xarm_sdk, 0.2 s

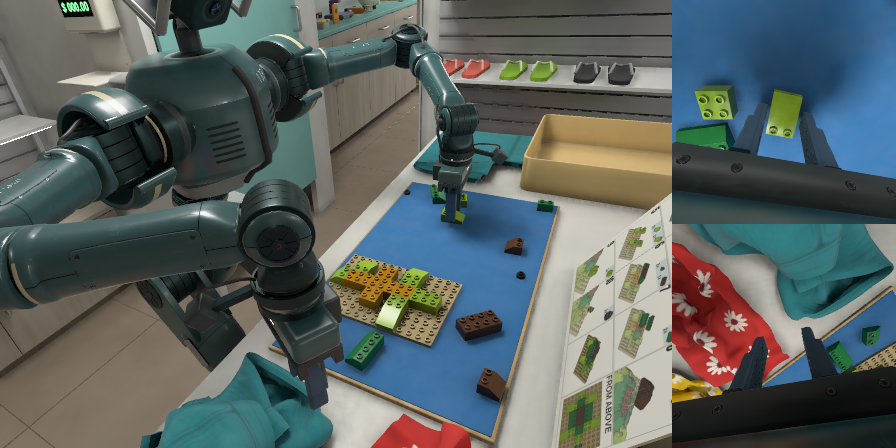R 449 -323 143, 0 0 -100, -86 51 0, 40. L 435 263 35, 0 0 -100, 7 -100 0, 38. Base. Camera 668 -559 543, -47 70 -53, 86 51 -9
right.set_servo_cartesian([449.4, -323.0, 142.7, -179.9, 0.1, -120.5])
right.set_gripper_position(312)
left.set_servo_cartesian([434.6, 263.2, 34.5, 179.9, -0.2, 4.2])
left.set_gripper_position(297)
base.move(0.0, 0.0, 0.0)

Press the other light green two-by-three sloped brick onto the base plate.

right.set_servo_cartesian([449.3, -323.1, 142.7, -179.9, 0.1, -120.5])
left.set_servo_cartesian([434.7, 263.6, 32.7, 179.9, -0.3, 4.3])
base.move(-0.2, 0.2, 0.0)
